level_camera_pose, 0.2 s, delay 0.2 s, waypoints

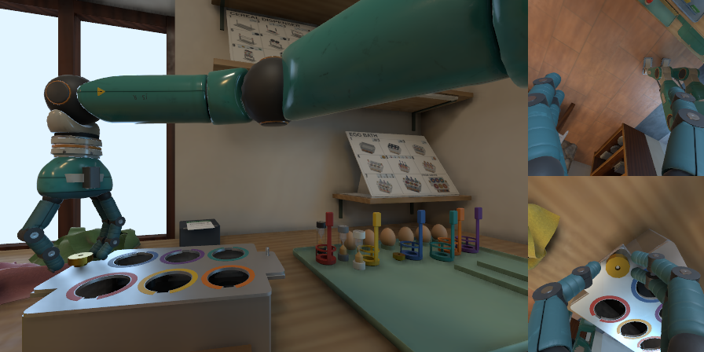R -283 119 337, 1 100 0, 44 -1 90, 37, tips 0 -28 145, 12 26 146, -12 26 147. L -429 -13 -329, 0 100 0, 70 0 72, 126, tips 0 75 145, 12 -74 147, -12 -74 147. Base. Head -46 0. Camera 229, 0 0 100, 100 0 0
R429530334501600500544499590037t500500500i500500500m500500500 L393497168500600500570500572126t500500500i500500500m500500500 B500500500 E500500

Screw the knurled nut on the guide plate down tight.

R430530334500600501457499590036i500499500
